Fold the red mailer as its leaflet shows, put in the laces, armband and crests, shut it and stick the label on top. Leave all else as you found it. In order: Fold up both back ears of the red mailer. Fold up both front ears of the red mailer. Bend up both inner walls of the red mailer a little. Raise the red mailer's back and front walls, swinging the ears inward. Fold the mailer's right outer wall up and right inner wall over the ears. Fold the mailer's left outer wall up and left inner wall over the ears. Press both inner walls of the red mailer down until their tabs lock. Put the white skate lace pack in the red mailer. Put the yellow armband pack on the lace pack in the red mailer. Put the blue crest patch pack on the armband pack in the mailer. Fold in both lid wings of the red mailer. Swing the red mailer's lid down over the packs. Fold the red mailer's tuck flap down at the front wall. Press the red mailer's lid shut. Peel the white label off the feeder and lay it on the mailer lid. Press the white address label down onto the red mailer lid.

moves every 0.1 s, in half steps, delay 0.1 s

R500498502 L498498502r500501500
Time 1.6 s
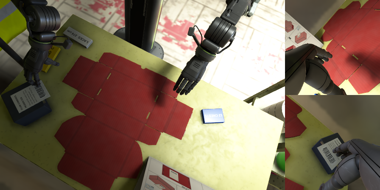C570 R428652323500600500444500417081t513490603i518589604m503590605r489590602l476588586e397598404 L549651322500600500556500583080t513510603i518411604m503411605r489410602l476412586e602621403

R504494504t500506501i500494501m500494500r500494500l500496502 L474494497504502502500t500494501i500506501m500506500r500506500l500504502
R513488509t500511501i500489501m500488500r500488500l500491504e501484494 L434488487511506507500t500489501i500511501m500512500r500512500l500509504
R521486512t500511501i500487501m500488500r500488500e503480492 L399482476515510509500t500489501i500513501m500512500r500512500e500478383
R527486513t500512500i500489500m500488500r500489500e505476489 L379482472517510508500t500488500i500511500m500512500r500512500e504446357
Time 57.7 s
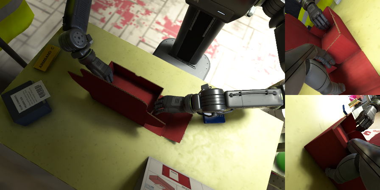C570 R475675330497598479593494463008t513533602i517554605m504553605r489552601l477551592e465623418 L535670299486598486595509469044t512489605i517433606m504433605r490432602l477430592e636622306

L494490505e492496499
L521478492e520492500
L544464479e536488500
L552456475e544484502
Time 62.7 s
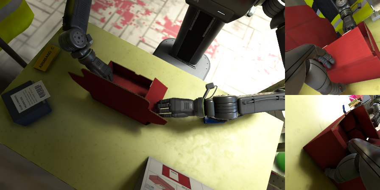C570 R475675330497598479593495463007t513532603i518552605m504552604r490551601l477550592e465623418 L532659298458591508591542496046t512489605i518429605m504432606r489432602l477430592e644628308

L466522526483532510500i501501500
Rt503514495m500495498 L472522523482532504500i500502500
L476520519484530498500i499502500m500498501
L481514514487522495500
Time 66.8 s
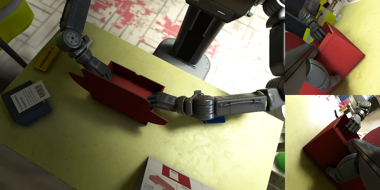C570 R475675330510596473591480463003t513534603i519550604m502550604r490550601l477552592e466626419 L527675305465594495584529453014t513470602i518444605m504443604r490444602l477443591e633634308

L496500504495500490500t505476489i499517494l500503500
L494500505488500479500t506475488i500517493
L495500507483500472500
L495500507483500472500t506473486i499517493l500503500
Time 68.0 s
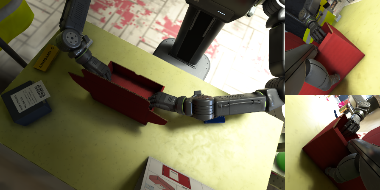C570 R474675330510596473590480463003t513534603i518549604m502550604r490550601l477552592e466626419 L527675305465593496583529453008t513469602i518449604m503448604r490448602l477446592e633635309

hold
hold
Rt506532480i498479489r501495498l502494498
hold
L498498504
Rl502495499
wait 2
L498498504500500500500
L498498504495500490500
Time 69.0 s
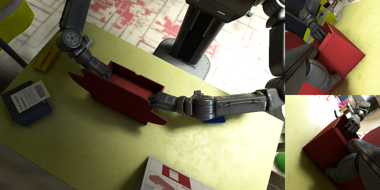C570 R474675330510596473590480462003t513534603i518549604m502550604r490550601l477552592e466626419 L527675305465593495584529454008t513469602i519449604m504448604r490448602l477446591e633635309

L496498504492500485500e481472492
L495498507490500481500
L493498507488500477500
L493500507488500477500
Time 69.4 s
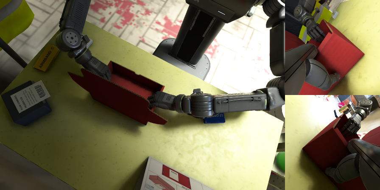C570 R474675330510596473590480462003t513534603i518549604m502550604r490550601l477551592e466626419 L527675305472596491586521453006t514468602i519449604m504449604r490448601l477447591e630631307

L494500505497500494500
Ri499480490m502491495 L498502504510500515500
L502502502517500530500
L504502500520500534500
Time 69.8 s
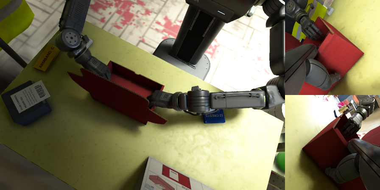C570 R474675331511596473590479462003t513534603i518549604m503549604r490550601l477551592e466626419 L526675305478597489586514452005t514468602i519450604m504450603r490450601l477448591e628628307

L502502500515500527500
hold
Ri500481491m499492496
hold
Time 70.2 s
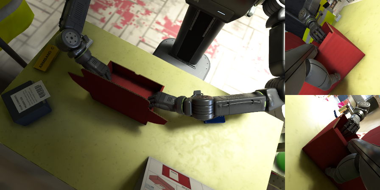C570 R474675331511596473590479462003t513534603i517549604m505549604r490550601l477551592e466626419 L526675305465594496584529453006t514469602i519450604m504450603r490449601l477447591e632634308

hold
R504512498 L502510502498500500500
R504520498497502494500 L502522502495500492500
R504526498 L502530502495500492500t508467480m500505498r500503499l501503500e490498499
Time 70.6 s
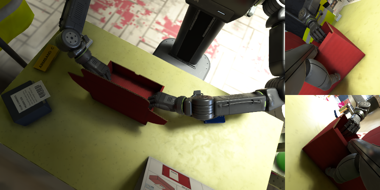C570 R474675331510596473590480462003t513534603i516549604m503549604r490550601l477551592e466626419 L526675305466594495584528453006t514469602i519451604m504450603r490449601l477447591e632634308

R504532498 L500536502
R504534498497502494500t507536476i501480490m501491496r500496499l501497499 Lt505468479i498516492m500506497l501502500
L500534502
hold
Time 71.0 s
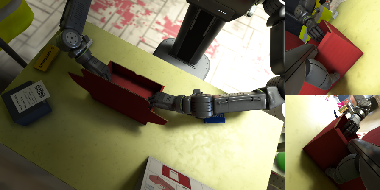C570 R474676331511596472590479462003t512533603i516548604m503549604r490550601l476551592e466627418 L527676305470595492585523453003t513467601i519451603m503450603r490450601l477447591e630632308

hold
R504534498499502492500t505529484i500485493m500493497r500497499l501498500 L498536502t504475487i499513495m500504499l501501500
R506536495497500488500t501511496i500495498m500498499r500499500l500499500 L496538502505500506500t501491497i499504499m500502500r500501500l500501500
R506538495t500499500i500501500m500501500r500501500l500501500 Lt500501500i500499500m500499500r500499500l500499500
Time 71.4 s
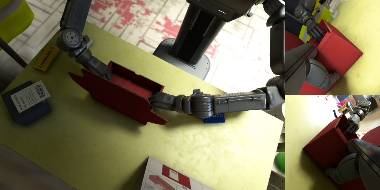C570 R474676331511595472590478462003t512533603i517548604m504549604r490550602l475552592e466627418 L527676305470595492585523453003t512467601i518451603m503450603r490450601l476446592e630632308

R504536496i500502500m500502500r500502500 Lt500501500
R502524498t501501499i500503500m500503500r500503500l501501500 L498526500t501500500i501498500m500497500r500497500l501499500
R500508498t501501499i500503500m500503500r500503500l500502500 L500510500t501499499i500497500m500497500r500497500l501498500
R500496498t501497500i500507501m500506501r500506500l501505500 L500496500t501505500i500493501m500494501r500494500l501494500
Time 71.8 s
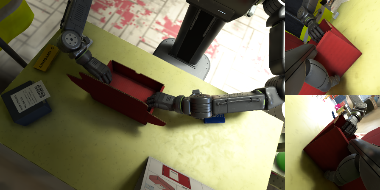C570 R475677330515595471589475462011t511527603i517550604m504551604r490552602l475554592e467629418 L526677305468595494585525453010t511471602i518449603m503448603r490448601l475444592e630633308

R500486498t502492500i500511501m500508501r500507500l501507500 L500488500t501508501i499490501m500495501r500494501l501493500
Rt502491501i500512501m500506501l501508500 L502486500t502510503i499489502m500495502r500495501l501494500
R502486502l502506500 Lt501506502i499491501r500497501l501497500
Rt500498501i501500500m500501500l502502500 Lt500503501i500498501m500498501l501500500
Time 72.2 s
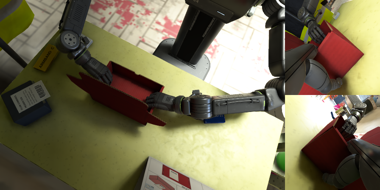C570 R475676330515594471589474462028t513520604i517562605m504559605r490559602l476562592e466629419 L526676305468595494585526454027t513480604i518438605m503442604r490441602l476437592e631633308

Ri501497500m500501500r500501501l501499500 Li500503500r500499500
Lm500499500l500501500
Li500503500l500501500
Ri500499500
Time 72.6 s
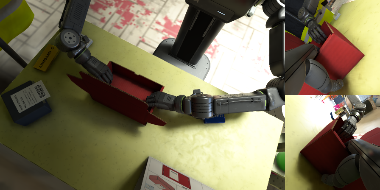C570 R475675330515594471589474462028t513519605i518560605m504560605r490560602l477562592e466628419 L526675305468594494585526453028t513481604i517439605m503441605r490440602l477438592e632632308

hold
R502502502 L502500500
hold
hold
hold
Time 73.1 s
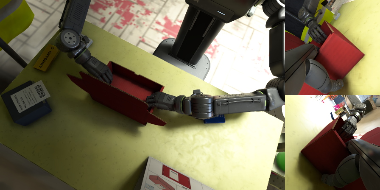C570 R475675330516594471589474462028t513519605i518560605m504560605r490560603l477562592e466628419 L526675305468594494585526453028t513481604i517440606m503441605r490440602l477438592e632633308

L502500502
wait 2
R502466502t500494500i500506500m500506500r500505500l500505500e496480500 L502466502t500506500i500494500m500494500r500494500l500494500
R502432504t500489500i500511500m500511500r500511500l500511500 L504432504t500511500i500488500m500488500r500488500l500489500
R505400508t500484500i500516500m500516500r500516500l501512500 L505402508t500516500i500484500m500484500r500485500l500485499
R507392513500504500500t500483500i500516500m500516500r500516500l501512498 L509394513500498500500t500518500i500482500m500482500r500482500l500485497e511446489
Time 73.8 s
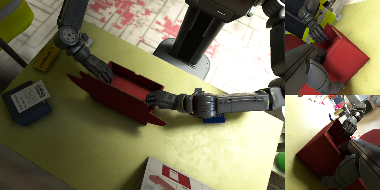C570 R475669330515594471589474462043t513512605i518567605m504567605r490567603l477570592e466626420 L526669305468594494585526453043t513488604i518432606m503433605r489432602l476430592e632630307

R504414524504516498500i500511500r500511499 L514414515506486499500t500518499i500486500m500482500r500482500l500487495e515448490
R497446534508530497500m500506500l499506498 L517442512512472497500l500491496
R486476542510542497500 L519468508518462494500i500494499
R479490546510546495500 L520480502519456494500i500497499
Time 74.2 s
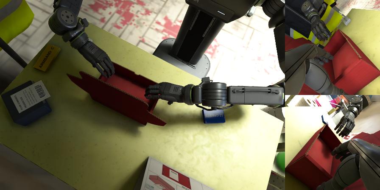C570 R475656334513595472584474453070t512498605i518581606m503581605r490581602l477580590e464620426 L528656307469595494589526462080t513507604i518415606m503413605r489412602l476415587e635622306

R473498549510548495500 L524488500519456492500t500501500
R471502551510548495500 L526488497517454492500
R467506552510548497500 L528490495517454492500
R467508554510548497500 L529492493515454492500
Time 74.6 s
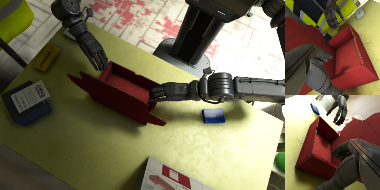C570 R470656342508596474567476430071t512497605i518581606m503581605r490581602l476581589e463617439 L532654307475597497596525489080t512509603i518413605m503412605r489412602l476413586e639618306

R465508556510548497500 L531494493515454492500
R463508556510548495500 L535494490515452492500
R462508558510548495500 L537496490516452494500
R462510558510548495500 L537498488514452495500
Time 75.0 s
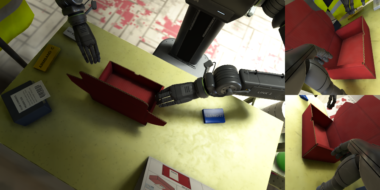C570 R464658351503598478545479413071t512497605i518581606m503581605r490581602l476581589e464615451 L537653305479598500596521517080t513509603i518413605m503412605r489412602l476413586e644616306

R462510560510550497500 L539500488514452495500
R462510560510548497500 L541500488511452493500e521494504
R462510558512548497500 L545500487512452495500e519490504
R462512558512548497500e519490544 L547500487512450495500e521494504
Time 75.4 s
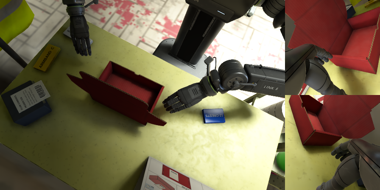C570 R457660361500599483519483403071t512497605i518581606m503581605r490581602l476581589e467613461 L544653303482598502589515544080t513509603i518413605m503412605r489412602l476413586e648616307

R462512558512550497500e518492542 L549504487512450495500e523500506
R464510558510550497500e518488538 L551504487510450497500e523500506
R463510556510548495500e518492534 L555508486510452497500
R465512554510548495500e515494529 L557508486510452499500
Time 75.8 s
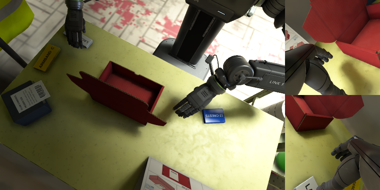C570 R450662370499599490491489401071t512497605i518581606m503581605r490581602l476581589e470611468 L552654301483599503573510568080t513509603i518413605m503412605r489412602l476413586e652615308

R467512552512548497500e513496525 L561510486508452499500
R469514547512548497500e510496519 L563512486508450501500
R474520539510548497500e505498512 L567514485508450501500
R479524532510546497500e500500504 L571516487506452503500
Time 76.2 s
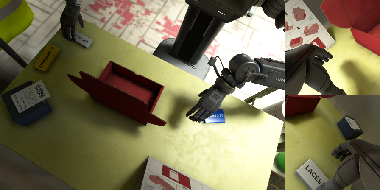C570 R444664379499600496464496407071t512497605i518581606m503581605r490581602l476581589e472611473 L561656299482598504551506586080t513509603i518413605m503412605r489412602l476413586e657615310

R488520521508532497500e500502500 L575520486507452505500
R495512511504518500500 L577522488507452509500
L577526490507452511500
L577530490507452513500
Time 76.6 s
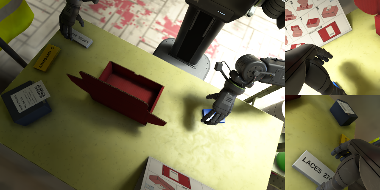C570 R442667382500600500448500414071t512497605i518581606m503581605r490581602l476581589e473611474 L573659296477597502526504597080t513509603i518413605m503412605r489412602l476413586e665617313

L572540493507454513500
L562544496507456511500
L540534498505470508500
L520520500
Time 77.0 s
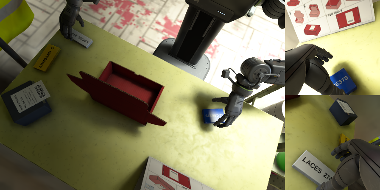C570 R442668382500600500448500415071t512497605i518581606m503581605r490581602l476581589e473611474 L584665295470595499500501600080t513509603i518413605m503412605r489412602l476413586e673619318

R500498502 L508508501500494502500
hold
L502500502
hold
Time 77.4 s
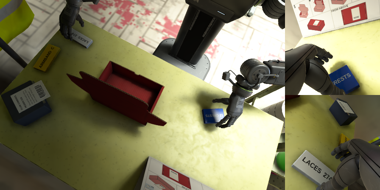C570 R442667382500600500448500414071t512497605i518581606m503581605r490581602l476581589e473611474 L585667295469595498496500600080t513509603i518413605m503412605r489412602l476413586e674620319

R502514500t500504500i500496500m500495500r500494500l501496502
R502542500
R502558502t500504500i500496500m500495500r500494500
R502554502t500504500i500496500m500495500r500494500l500497501
R502538502t500504500i500496500m500495500r500494500l500494501
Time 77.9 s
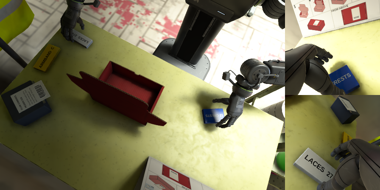C570 R442673382500600500448500414063t513501605i518577606m504576605r490575602l477578591e472611473 L585667295469595499496500600080t513509603i518413605m503412605r489412602l476413586e674620319

R502522502500500500500i500496500m500495500r500495500l500493501
Rt500504500i500496500m500495500r500495500l500494500
Rt500504500i500496500m500495500r500495500l500496500
Ri500496500m500495500r500495500l500496500
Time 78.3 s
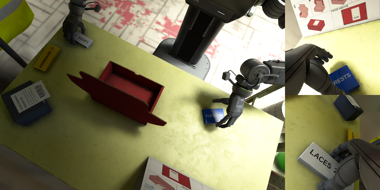C570 R442678382500600500448500415054t513505605i518572605m504570605r490569602l477570592e472612472 L585667295469595499496500600080t513509603i518413605m503412605r489412602l476413586e674620319

Rt500504500i500495500m500495500r500495500l500495500
Rt500504500i500495500m500495500r500495500
Rt500504500i500495500m500495500r500495500l500496500
Rt500499500i500495500m500495500r500501500l500495500
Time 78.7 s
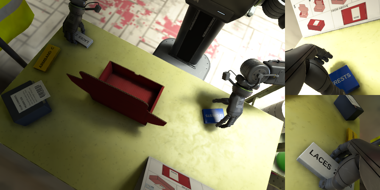C570 R442678382500600500448500415044t513509605i518566606m504565605r490564602l477565592e472612472 L585667295469595499496500600080t513509603i518413605m503412605r489412602l476413586e674620319

Ri500495500m500501500
R502496500i500497500m500501500l500495500
R502484500t500508499m500499499r500499500l500498500
R504466496t501514499i500496499m500496499r500499500
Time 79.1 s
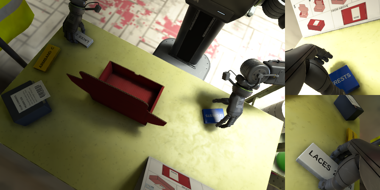C570 R442678382500600500448500415044t513507605i518562606m504564606r490564602l477559592e472612472 L585667295469595499496500600080t513509603i518413605m503412605r489412602l476413586e674620319

R515438474500498500500t501518498i500493498m500494499r500498500
R531418449502494500500t501515498i500492498
R550416421502492498500t501516498i499490498m500493499r500498500l500499500
R563424403502492498500e464506425
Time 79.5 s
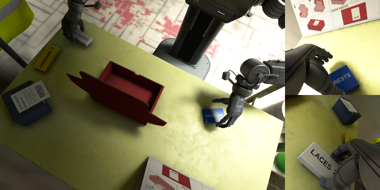C570 R444670379500600500449500414040t513510604i518563605m503563605r490563602l477558592e471612471 L585667295469595498496500600080t513509603i518413605m503412605r489412602l476413586e674620319

R576438394502492498500e463504409
R583446389502492500500t500516498r500498500e464500399
R589456390502492500500
R591462390
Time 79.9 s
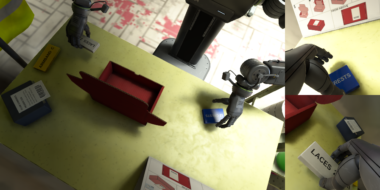C570 R455659362502600502453502412040t513510605i517562605m503562606r490562602l477558592e466612458 L585667295469595499496500600080t513509603i518413605m503412605r489412602l476413586e674619319

R596468392500496500500
R598474394498496500500
R600480393e499498371
R602488395498496500500e509492366
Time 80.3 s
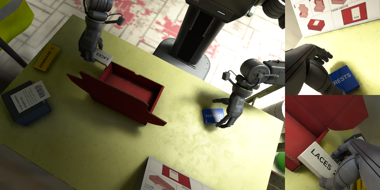C570 R470654344501600502456503410040t513510605i517562605m503562606r490562602l477558592e463613438 L585667295469595499496500600080t513509603i518413605m503412605r489412602l476413586e674619319

R604502397498498500500e517484368
R602516399e525488371
R595542408496500502500
R584568417
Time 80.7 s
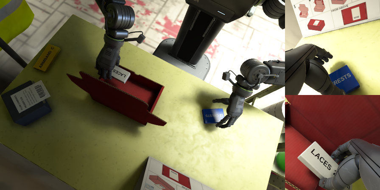C570 R487654327501600502457502410040t513510605i517562605m503562606r490562602l477558592e465611416 L585667295469595498496500600080t513509603i518413605m503412605r489412602l476413586e674619319

R564598439
R544616461496500500500
R524600481e519548470
R512572495
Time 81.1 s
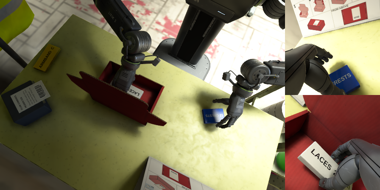C570 R499667315500600501456501410040t513510605i517562605m503562606r490562602l477557592e470617402 L586667295469595499496500600080t513509603i518413605m503412605r489412602l476413586e674619319

R502542502t499516498i500491499
R500522502
hold
R498504502
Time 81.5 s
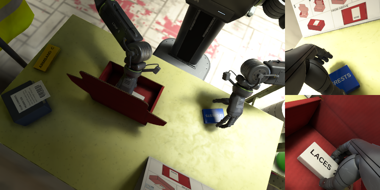C570 R500677314500600500457500410040t513510605i517562606m503562606r490562602l477557592e472621400 L586667295469595499496500600080t513509603i518413605m503412605r489412602l476413586e674619319

hold
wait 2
Rt499512499i500493499m500495499
Rt500504500i500498500m500498500r500499500
R500500502t500499500i500501500m500501500r500501500l500501500
